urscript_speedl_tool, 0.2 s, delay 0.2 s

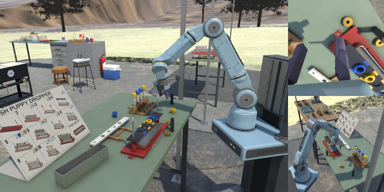R 122 431 1211, 22 96 16, 58 0 -82, 49. Camera 596, -1 33 94, 100 2 0

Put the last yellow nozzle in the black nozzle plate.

speedl(in_tool([0.127, -0.076, 0.185, 0.00, 0.00, 0.00]), a=5)
rq_move(81)
